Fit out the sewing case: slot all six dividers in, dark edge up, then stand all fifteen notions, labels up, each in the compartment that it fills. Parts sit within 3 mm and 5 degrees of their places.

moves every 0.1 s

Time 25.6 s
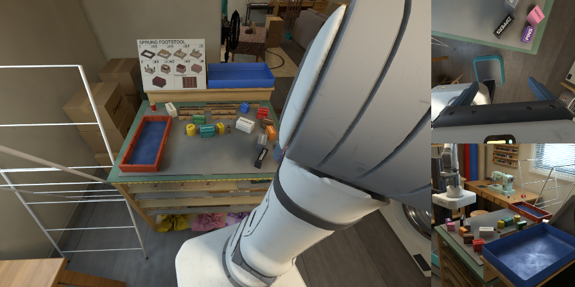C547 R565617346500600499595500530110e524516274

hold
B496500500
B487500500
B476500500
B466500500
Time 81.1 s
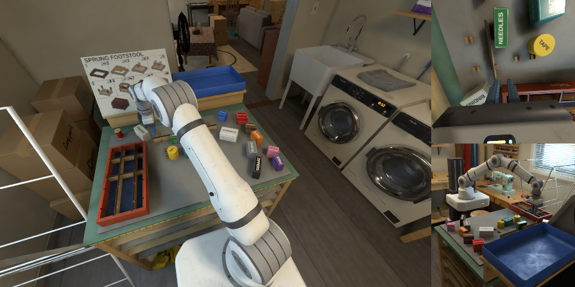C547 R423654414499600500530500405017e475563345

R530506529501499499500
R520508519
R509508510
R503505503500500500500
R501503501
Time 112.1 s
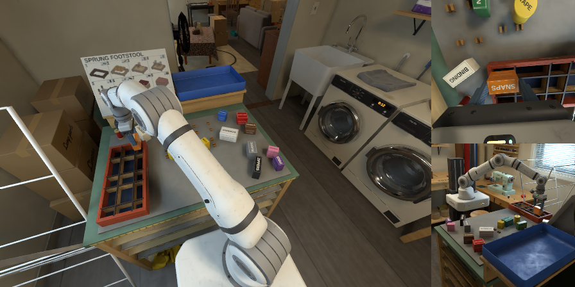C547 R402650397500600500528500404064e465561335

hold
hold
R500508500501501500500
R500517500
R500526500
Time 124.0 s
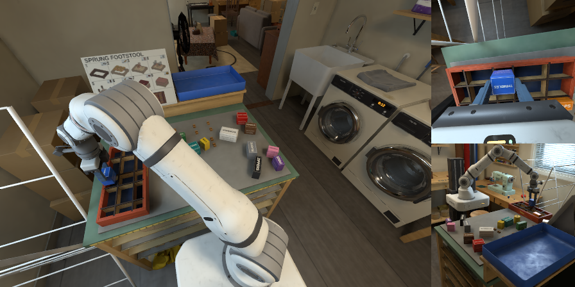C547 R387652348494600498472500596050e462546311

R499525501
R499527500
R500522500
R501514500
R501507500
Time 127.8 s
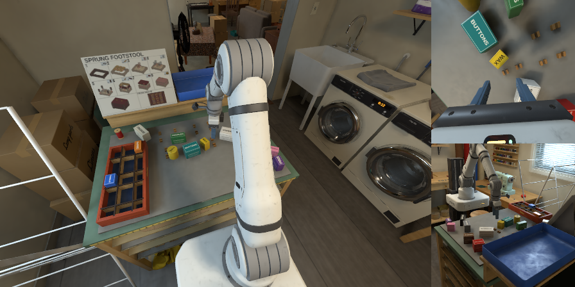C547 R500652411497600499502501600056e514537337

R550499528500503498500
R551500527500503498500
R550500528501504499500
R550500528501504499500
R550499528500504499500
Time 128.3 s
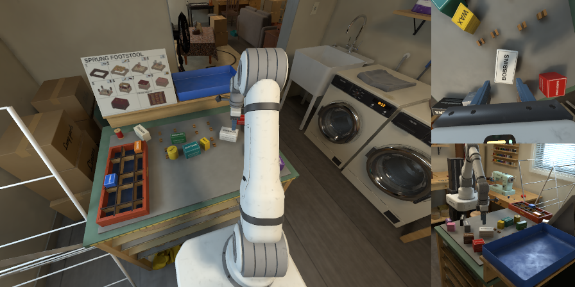C547 R527652426499600500509501600056e525544346

R550500527500504499500
R550502527500504499500
R546506525501503499500
R539510521501503499500
R524512513
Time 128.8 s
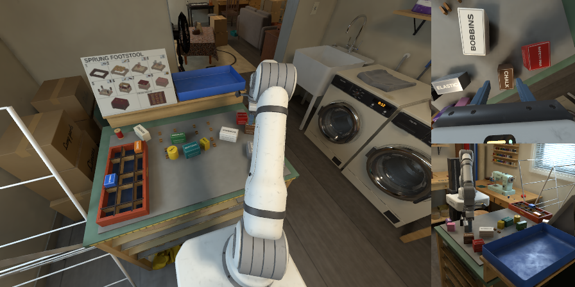C547 R550655439500600500515500599056e537555355

R511511506
R503507502
hold
R500501500500501500500
hold
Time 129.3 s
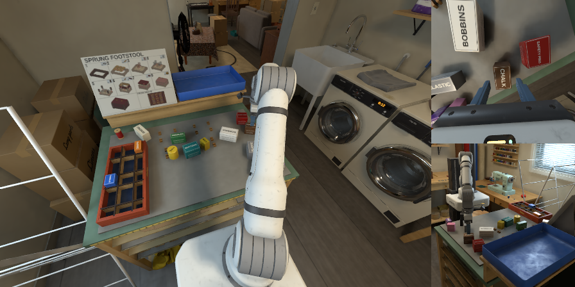C547 R552658440500600500516500599056e539558357

hold
hold
R499505499
R499512499
R499517500
R499517500
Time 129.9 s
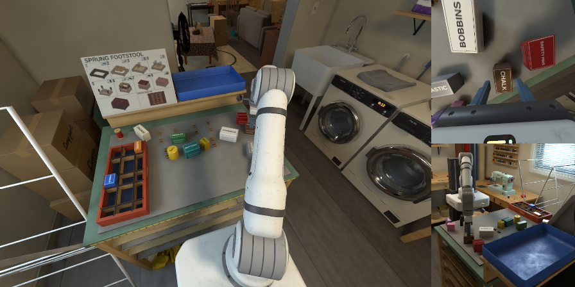C547 R551662439500600500516500599056e539560358

R499513500
R500508500
R500504500
hold
hold
R500500499500499500495
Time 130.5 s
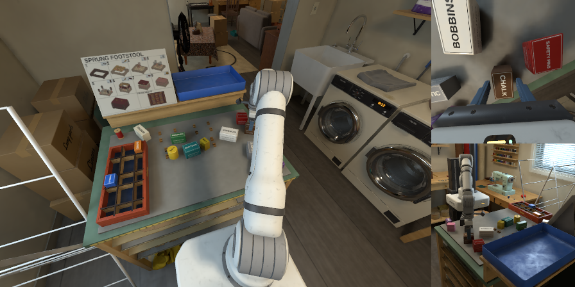C547 R551666440500600500516500599056e539562359

hold
R500500500500500500500
R500500500500501500495
hold
R500499500500500500495
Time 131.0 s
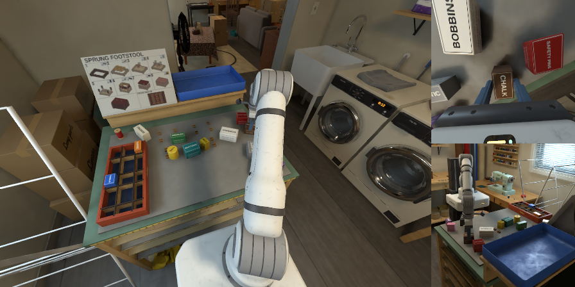C547 R551666439500600500516500599046e539562359

hold
R500499500500500500496
hold
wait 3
R500490500
R499479499
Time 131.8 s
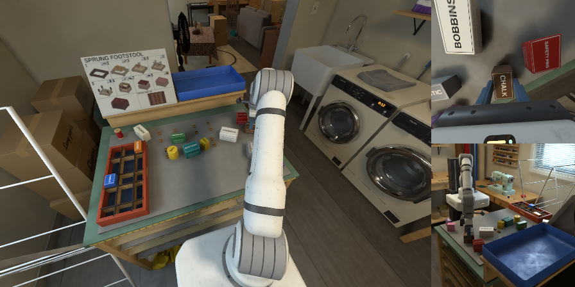C547 R551664439500600500516500599042e539561359

R493469497500501500500
R485466495500503500500
R474468493500505500500
R465474490500506500500
R459481488500507500500
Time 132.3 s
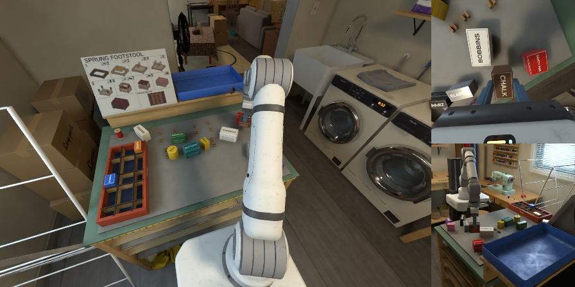C547 R539649436500600500523500597042e533551352

R455487486500508500500
R451492486500509501500
R449495486499509501500
R448497485499509500500
R448499485500510500500
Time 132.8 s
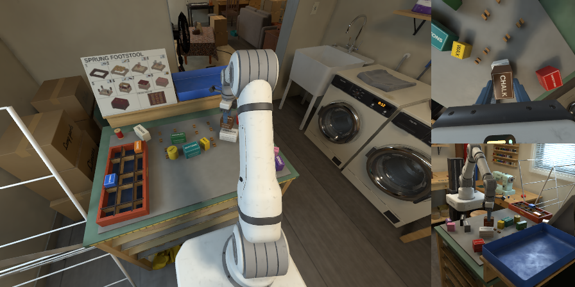C547 R512645428500600500539500592042e521545346

R447499484500510501500
R448500485500510501500
R448500485500510500500
R447499485500509500500
R447499484500509501500
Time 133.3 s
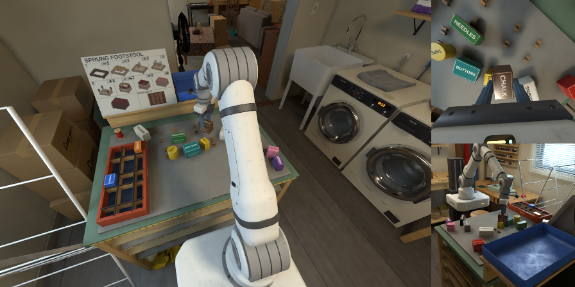C547 R484645420500600500555500584042e508542342

R447500485500510501500
R447500485499510501500
R447499484499509500500
R447499485500509500500
R448499485500510501500
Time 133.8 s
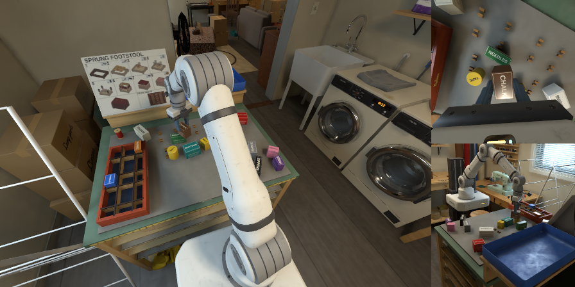C547 R456645412500600500569500572042e495544339

R448500485500510501500
R447500485500510500500
R447499484500510500500
R447499484500509501500
R448499485500509501500
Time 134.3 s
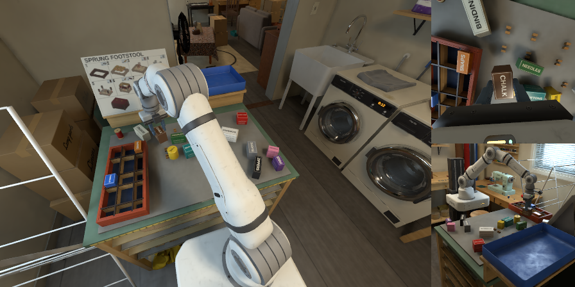C547 R428645404500600500581500559042e481549337

R448500485500510501500
R447500485500510501500
R448500484500510500500
R449500485500509500500
R449501486500509501500
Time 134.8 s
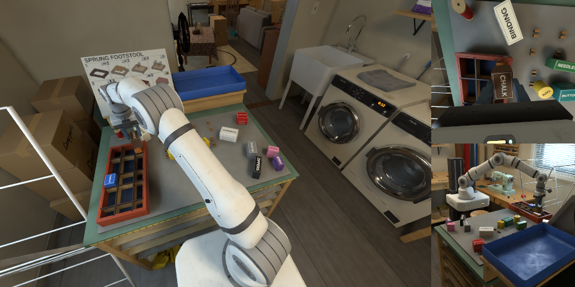C547 R400646397500600500590500543042e467560335

R451501486500509501500
R453502486500509500500
R456504487500508500500
R461506489500507501500
R474507492500505501500
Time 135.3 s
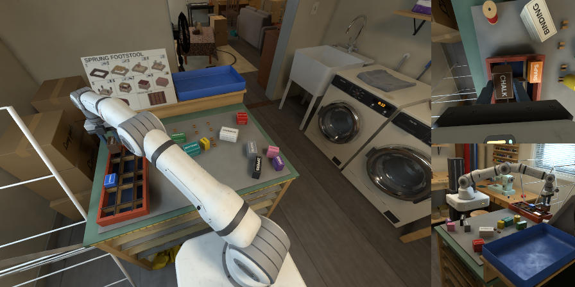C547 R379647390500600500595500530042e452579334

R486507496
R495504499
R498502500
hold
hold
hold
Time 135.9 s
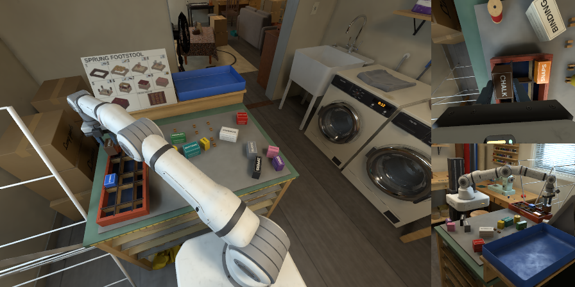C547 R375650389499600500596501528042e450584334

R500508500500501500500
R500517501
R501526501
R501527500
R500522499
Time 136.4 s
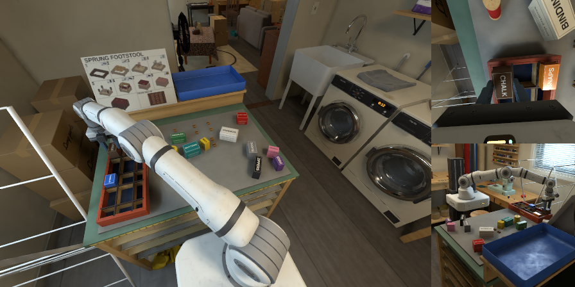C547 R375659390500600500596500527042e449587334

R500514500
R500507500
R500502500500500500510
R500501500500500500509
R500500500
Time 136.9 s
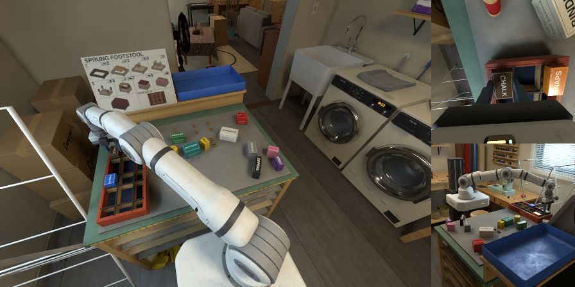C547 R375664390500600500596500527043e449589335

hold
hold
hold
hold
R500490500
R501480501500499500500
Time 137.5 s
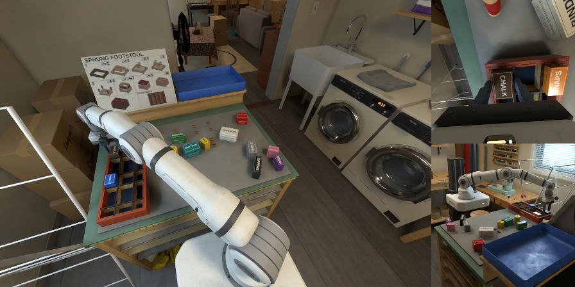C547 R375662390500600500596500527052e449588335

R504474508501497501500
R509475517503494501506
R515482529504489501500
R519490538505486502500
R521497543506484502500
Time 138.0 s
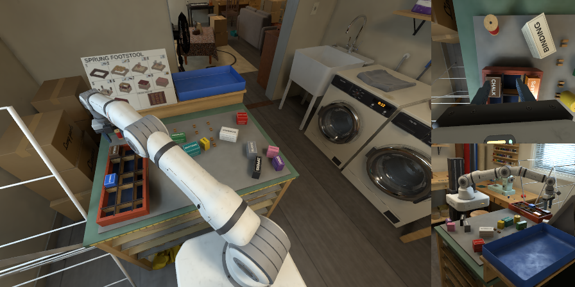C547 R381652401497600505591501541058e453585338

R521499545506483503500
R521500544506483503500
R521501543506484504500
R519504540505485504500
R516509534504487503500
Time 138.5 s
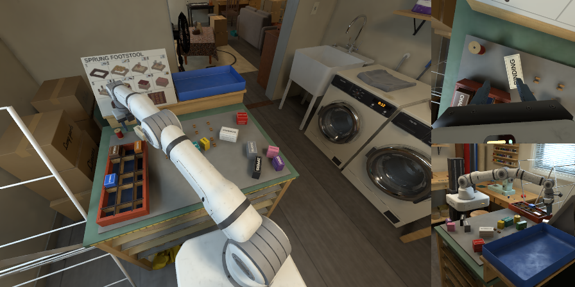C547 R391652424488598513575501567058e461587348

R510512522503492502500
R504510510502496501500
R501505501
R500503500
hold
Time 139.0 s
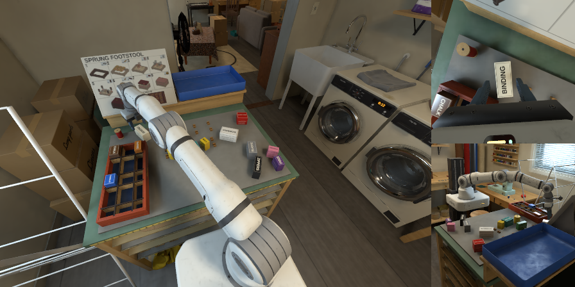C547 R394657430485598514569500573058e463591351

hold
hold
hold
hold
R501506500
R501512500
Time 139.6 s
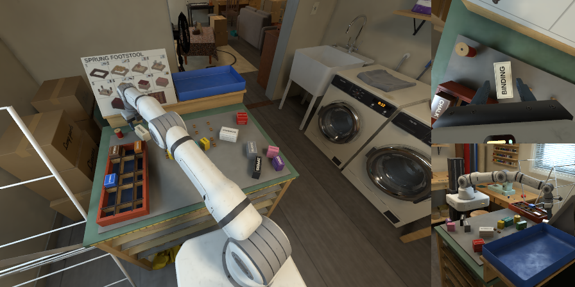C547 R394659430485598514569500573058e463591351

R501517500
R500518500
R500515500
R500510500
R500504500
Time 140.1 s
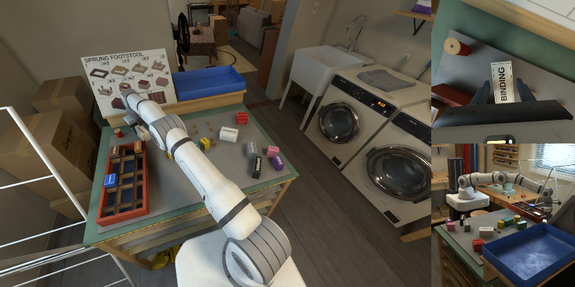C547 R394666430485598514569500573058e463594351

hold
R500499500500500500495
hold
hold
R500500499500500500495
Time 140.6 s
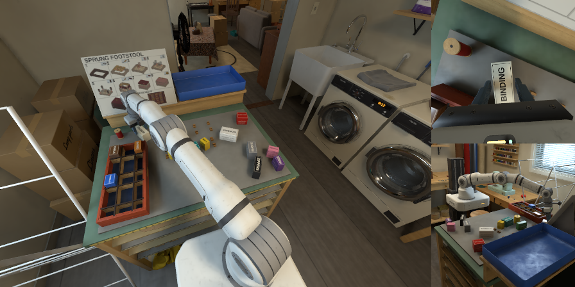C547 R394666430485598514569500573048e463594351

hold
R500499500500500500495
hold
R500500500500500500496
hold
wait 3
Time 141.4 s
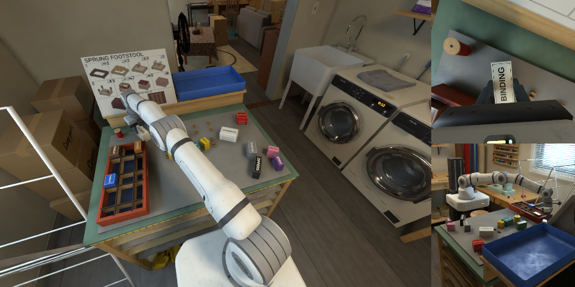C547 R394666430485598514569500573042e463594351

R500490500
R500479499
R500468498
R500465495500501500500
R497466485500504500500
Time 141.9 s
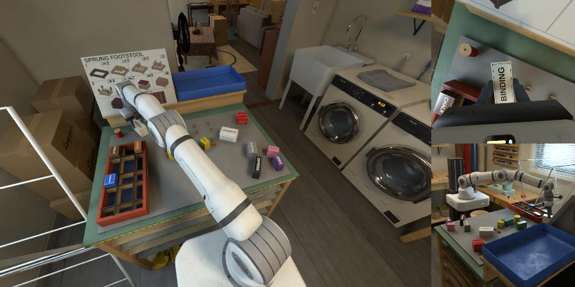C547 R394653429485598514570500572042e463589350

R494471472500507500500
R492479461500509500500
R491488455500511500500
R490494451500512500500
R489497448499512500500
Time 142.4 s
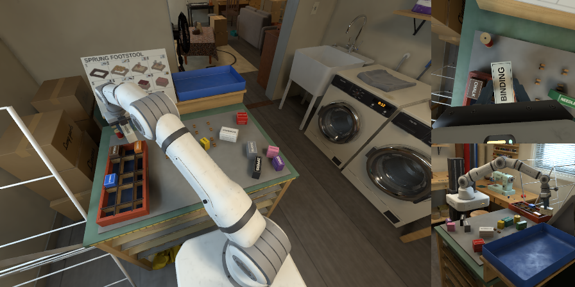C547 R389645406488598517582500557042e463566337

R489499447499513500500
R489500447499513500500
R489500448500513500500
R489500450500512500500
R491501453499511500500
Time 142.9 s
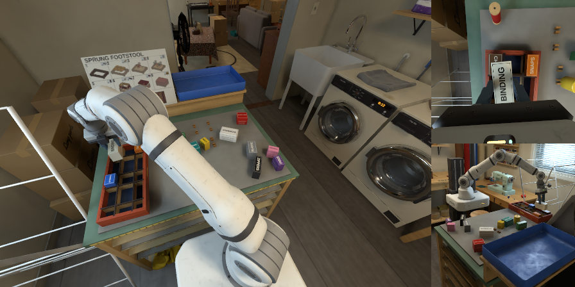C547 R384645379492598520593500537042e461554321

R492502459499510500500
R494504472499507500500
R496504484500504500500
R499503494
R500501497
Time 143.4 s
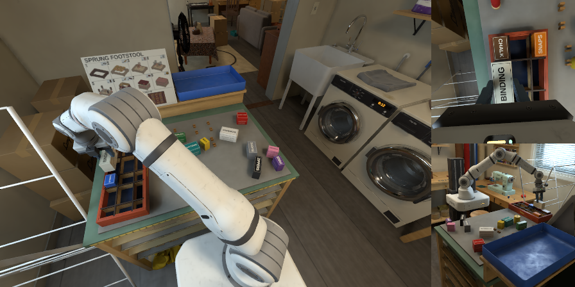C547 R381647368494598520596500528042e459552315

hold
hold
hold
R500509500
R501520499
R500529500
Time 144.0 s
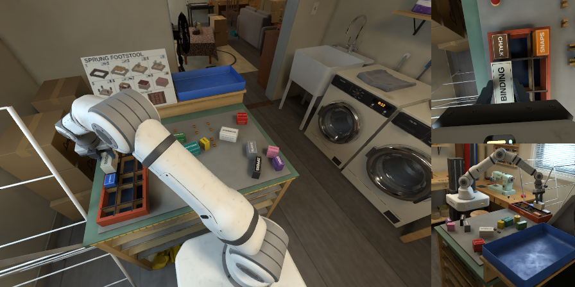C547 R381650368494598520596500528042e458553315

R500531500
R500526500
R500517500
R501508499
R500503500500501500510
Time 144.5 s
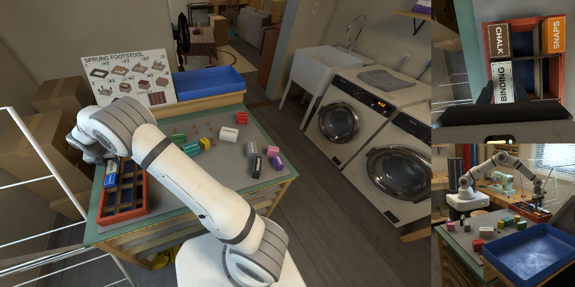C547 R382663368494598520596500528042e455558317

R500500500500501500509
hold
hold
hold
hold
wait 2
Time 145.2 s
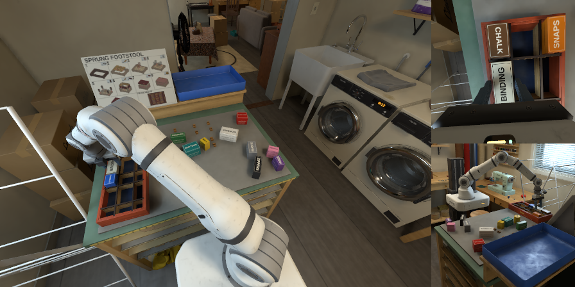C547 R382663368494598520596500527051e455558317

R500491500
R499482502500499500500
R496477513502496501500
R493480526504493501496
R489487539506490502500
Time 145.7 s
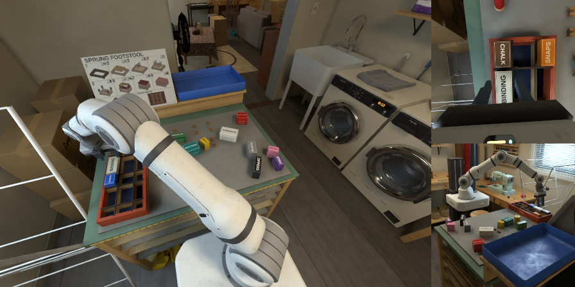C547 R379654376491597523594500534051e456557318

R486493546507487503500
R484497550508486504500
R484499551508486504500
R484499551508486504500
R484499551508486505500
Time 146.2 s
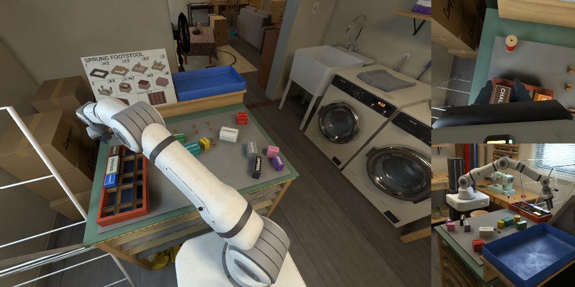C547 R371653402478592532582500557047e455568329

R484499551508486506500
R484500549507486506500
R484501545506487506500
R486503539505489505500
R491505526504493504500
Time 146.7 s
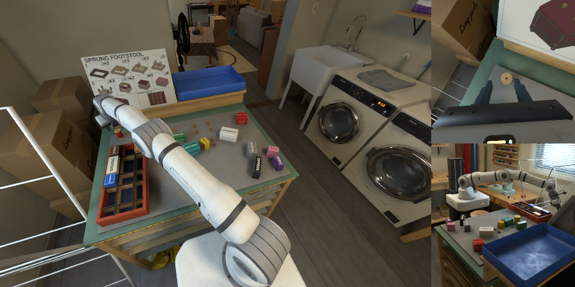C547 R363654425462586534567500574047e454591342

R495506513502496503500
R498503505
hold
R500500501
hold
hold
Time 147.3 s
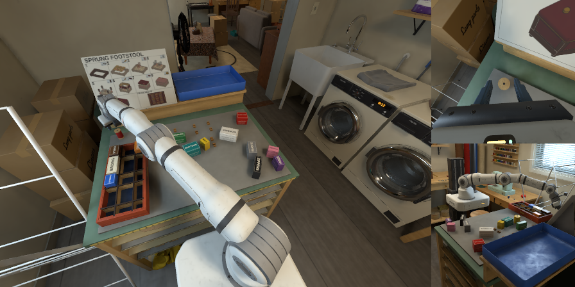C547 R362655428460585534565501576047e454598344

hold
R500506500
R500513500
R501519500
R501520500
